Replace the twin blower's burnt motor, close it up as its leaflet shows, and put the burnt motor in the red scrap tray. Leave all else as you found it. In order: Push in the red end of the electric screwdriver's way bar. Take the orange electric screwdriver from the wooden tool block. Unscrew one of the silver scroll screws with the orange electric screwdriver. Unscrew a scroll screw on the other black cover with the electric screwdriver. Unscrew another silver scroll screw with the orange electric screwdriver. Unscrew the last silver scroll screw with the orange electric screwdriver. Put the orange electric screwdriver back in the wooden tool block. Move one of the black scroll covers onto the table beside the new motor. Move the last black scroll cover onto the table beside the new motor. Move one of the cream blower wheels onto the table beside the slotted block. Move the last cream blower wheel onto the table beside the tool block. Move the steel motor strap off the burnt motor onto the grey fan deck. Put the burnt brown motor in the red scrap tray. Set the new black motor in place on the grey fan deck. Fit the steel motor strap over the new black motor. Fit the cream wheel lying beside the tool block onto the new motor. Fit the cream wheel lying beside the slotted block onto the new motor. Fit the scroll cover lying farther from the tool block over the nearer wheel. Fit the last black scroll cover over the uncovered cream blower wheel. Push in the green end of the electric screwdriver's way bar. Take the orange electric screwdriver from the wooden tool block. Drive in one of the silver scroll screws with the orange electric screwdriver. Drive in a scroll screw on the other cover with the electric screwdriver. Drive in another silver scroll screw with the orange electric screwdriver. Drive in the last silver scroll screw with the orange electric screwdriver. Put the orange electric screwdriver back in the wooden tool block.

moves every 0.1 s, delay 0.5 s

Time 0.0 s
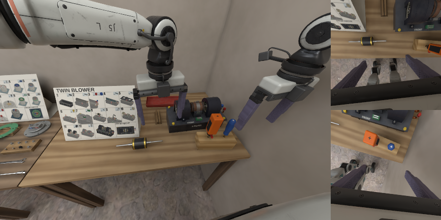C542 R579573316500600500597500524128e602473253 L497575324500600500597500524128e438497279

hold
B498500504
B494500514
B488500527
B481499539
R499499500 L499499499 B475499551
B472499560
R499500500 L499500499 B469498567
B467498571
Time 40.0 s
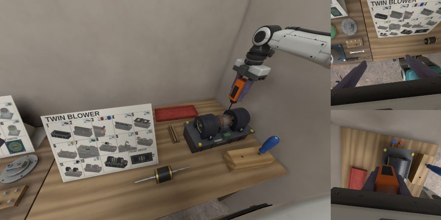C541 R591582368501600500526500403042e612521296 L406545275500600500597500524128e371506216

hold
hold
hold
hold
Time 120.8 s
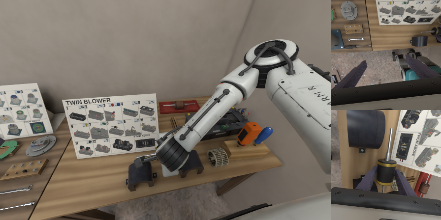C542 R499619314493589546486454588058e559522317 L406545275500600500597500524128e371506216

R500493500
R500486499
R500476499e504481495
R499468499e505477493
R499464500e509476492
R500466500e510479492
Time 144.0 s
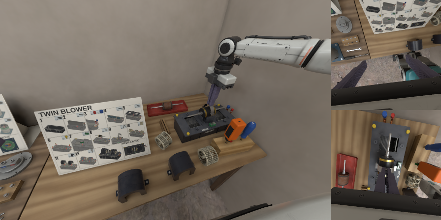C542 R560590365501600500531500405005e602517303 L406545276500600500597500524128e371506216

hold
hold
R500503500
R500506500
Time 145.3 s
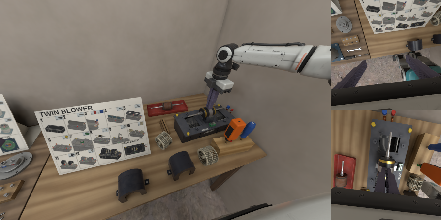C541 R560595365501600501531501405005e602520304 L406545276500600500597500524128e371506216

R500498500
R500497500
hold
hold
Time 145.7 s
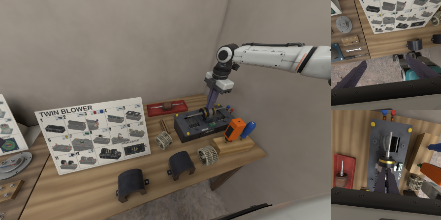C541 R560595365500600501531500405005e602520303 L406545276500600500597500524128e371506216

R500498500500500500517
R500499500
hold
hold
hold
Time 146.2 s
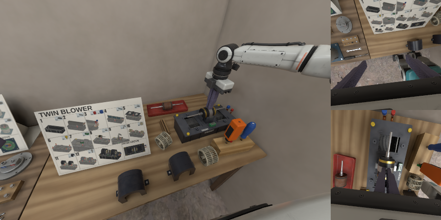C542 R560596365500600500531500405005e602519303 L406545275500600500597500524128e370506216

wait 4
R500495500
R500489499500500500504
R499483495
R498481488500500500518
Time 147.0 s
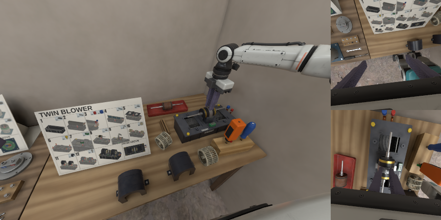C542 R560595365501600500531500405022e602519303 L406545276500600500597500524128e370506216

R496487476
R495498465500500500535
R493509457e519501484
R492517453499500500517e519504484
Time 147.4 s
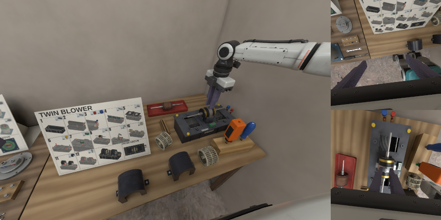C542 R560592364500600500531500405022e602519303 L406545275500600500597500524128e370506216

R492520451e518508485
R492520451499500501515e516509486
R493521453e513509488
R493522455499500500507
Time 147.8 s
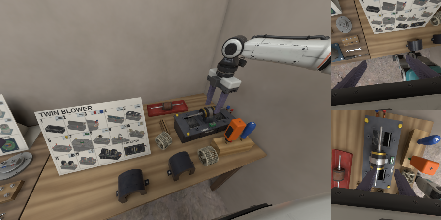C542 R558588352501600501531501405057e608517298 L406545276500600500597500524128e370506216

R494524464
R496525475499500501503
R497526485
R498525491499499500500
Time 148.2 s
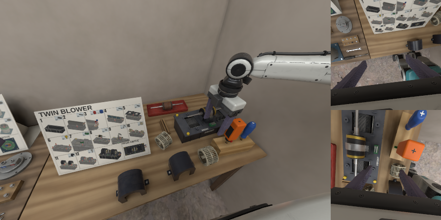C542 R554597331500600501531501405089e616519291 L406545275500600500597500524128e370506216

R499520495
R500514498
R500508499
hold
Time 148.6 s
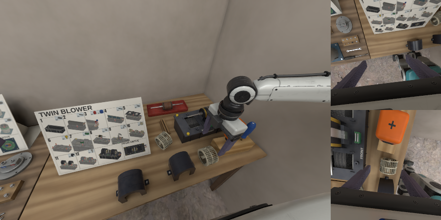C542 R552608317500600501531501405100e619524288 L406545276500600500597500524128e371506216

hold
hold
R501503500
R501509499
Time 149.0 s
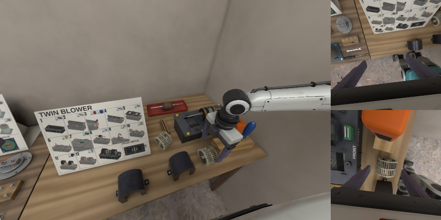C542 R551616315500600500531500405100e619526290 L406545276500600500597500524128e370506216

R501517498500501500500
R500524498
R500527499e499515504
R500525500
R501519500
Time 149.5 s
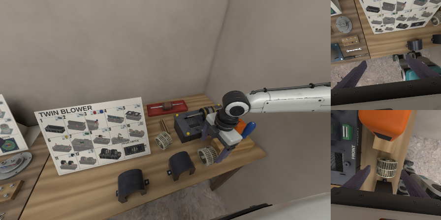C542 R551617315500600500532500405100e619527290 L406545276500600500597500524128e370506216

R500512500
hold
hold
R499500501500500500460
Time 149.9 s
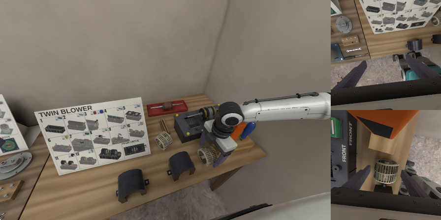C542 R551628314500600500531500405100e618531292 L406545276500600500597500524128e371506216

R500500500500500500460
R500500500500500500460
hold
R500500500500500500460
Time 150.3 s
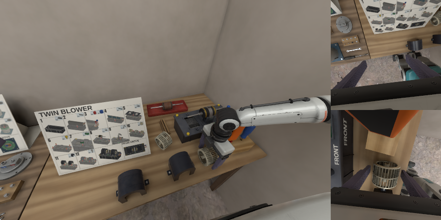C542 R552632314500600500531500405100e617534293 L406545276500600500597500524128e370506216

R500500500500500500490
R500499500500500500490
R500493500500500500490
R500486500
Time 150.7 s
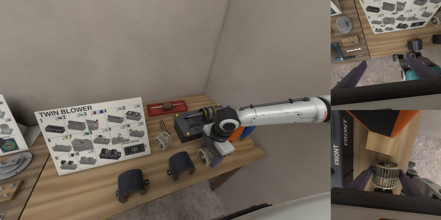C542 R551632314500600500531500405079e617534293 L406545276500600500597500524128e370506216

R500475500
R500468500
R500473500
R500482500
R500491500
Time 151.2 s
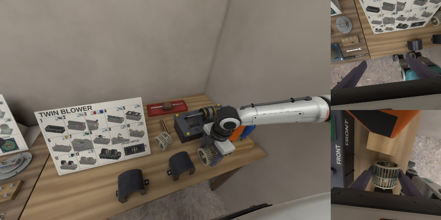C542 R551630314500600500531500405079e617533293 L406545275500600500597500524128e370506216

hold
hold
R500495500
R500487500
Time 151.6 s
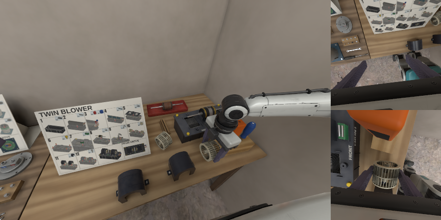C541 R551618314500600500531500405079e619531290 L406545276500600500597500524128e370506216

R500474500
R500463500e502487495
R500455500e503485494
R500450500e501485495
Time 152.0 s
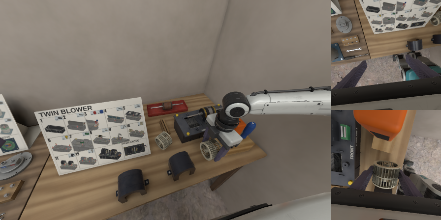C542 R551617314500600500531500405079e619530289 L406545276500600500597500524128e370506216

R500448500e500484496
R500448500
R500448501
R502449503
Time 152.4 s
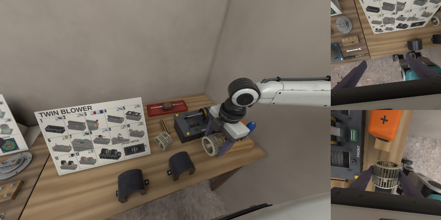C542 R551604314500600500531500405079e621527287 L406545276500600500597500524128e370506216

R508457512
R516468522
R523486532
R528503539
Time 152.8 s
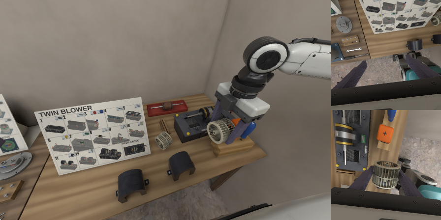C542 R551580314500600500531500405079e621520285 L406545276500600500597500524128e370506216

R530512541e502505500
R530515542e501505501
R530515543e498504504
R530515543
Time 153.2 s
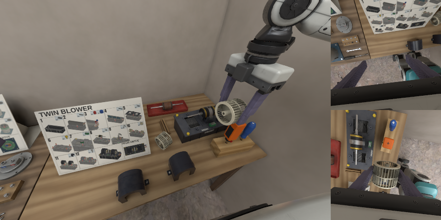C541 R557563321500600500531500405079e619515285 L406545276500600500597500524128e371506216

R530515542
R531516542
R531516543
R530516543
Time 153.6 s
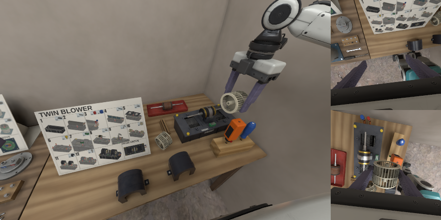C541 R570568339500600499531499405079e620518286 L406545276500600500597500524128e370506216

R530516542
R528517539e477502521
R520521529
R512525517
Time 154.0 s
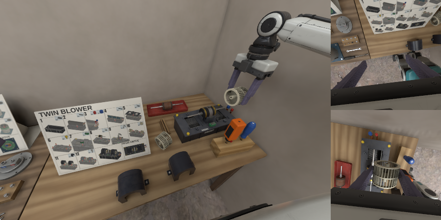C542 R583574357499600499531499405079e616519290 L406545276500600500597500524128e370506216

R506528508
R503528503
R501526501
R500524500
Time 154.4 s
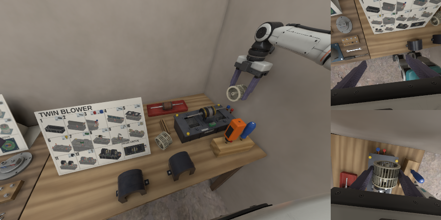C542 R595581374499600499531499405079e607520299 L406545276500600500597500524128e370506216

R499524500
R500523500
R500519500
R500514500
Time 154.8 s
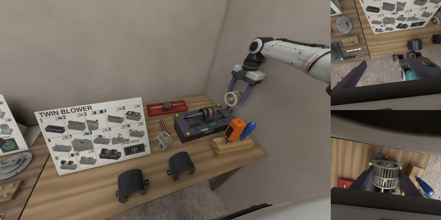C542 R598593377500600500531500405079e605525302 L406545276500600500597500524128e370506216

R500507500e499498500
Re499496500
hold
hold
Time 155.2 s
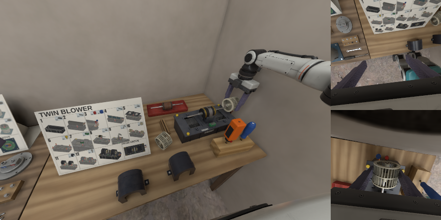C542 R598604377500600500531500405079e606530302 L406545276500600500597500524128e370506216

R498501499
R495501498
R495500498
R495499498
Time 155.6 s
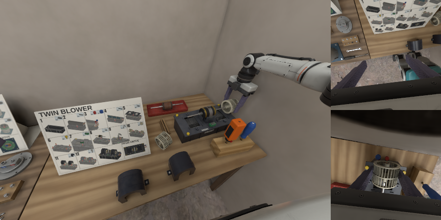C542 R598606377500600500531500405079e606530303 L406545275500600500597500524128e370506216

hold
hold
hold
R495500498
R490500497
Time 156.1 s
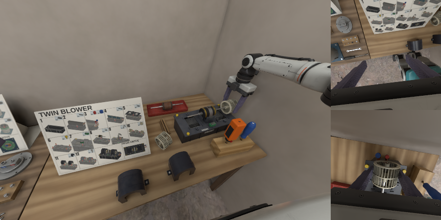C542 R596607376501600500531500405079e606530302 L406545276500600500597500524128e370506216

R486500495
R482500494
R481500494
R482500494
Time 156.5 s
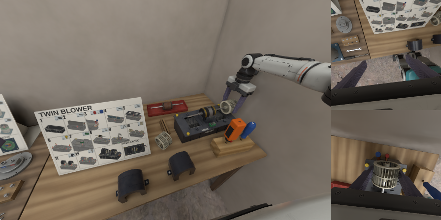C542 R596606376500600500531500405079e606530302 L406545276500600500597500524128e370506216

R484500495
R488500496
R491500497
R494500498
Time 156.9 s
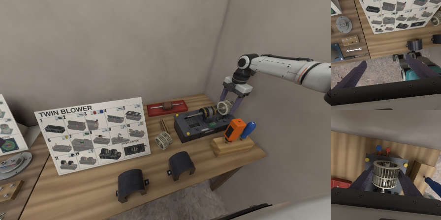C542 R589606374501600500531500405079e607529302 L406545276500600500597500524128e370506216

hold
hold
R499500499500500500515
hold
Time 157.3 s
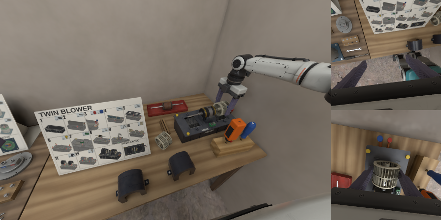C542 R583606372501600500531500405079e607529302 L406545276500600500597500524128e370506216

R499500500
hold
hold
hold
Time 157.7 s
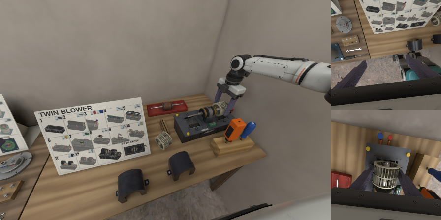C542 R581606372500600500531500405079e607529302 L406545276500600500597500524128e370506216

R500494500
R500486500
R500474500
R499463499e499483498
R493458496500499500500
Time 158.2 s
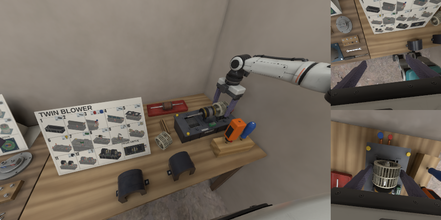C542 R581606372501600500531500405094e607529302 L406545276500600500597500524128e370506216

R483461492500497500500
R471478487499495500500
R460496483499494500503
R455509480500493500500
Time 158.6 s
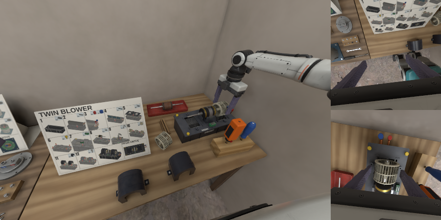C542 R581600372500600500531500405094e607527301 L406545275500600500597500524128e370506216

R453515479500493500500e492500506
R453518479499493500500e488499508
R453518479499493501500e485500510
R454517479499493501500
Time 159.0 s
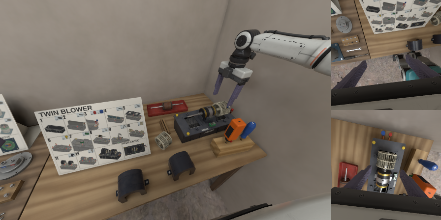C541 R573585368500600500535500406094e606520301 L406545276500600500597500524128e370506216

R454517479500493501500
R453517480500493501500
R453517480500493500503
R453517479500493500500e471502513
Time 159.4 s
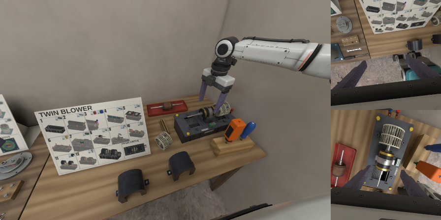C541 R553591360501600500544500410097e602520303 L406545276500600500597500524128e370506216

R454517479500493501500e469501512
R454517479499493501500e467504511
R455518480500493501500e466507510
R462519484500494501500e469510508
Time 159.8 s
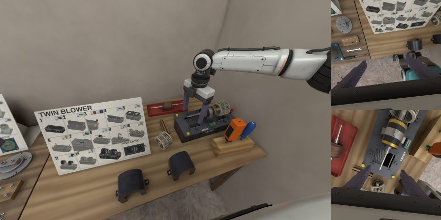C541 R532598351501600500554500416097e594522309 L406545276500600500597500524128e370506216

R472519488500495501500e477509505
R484517493
R494513497
hold
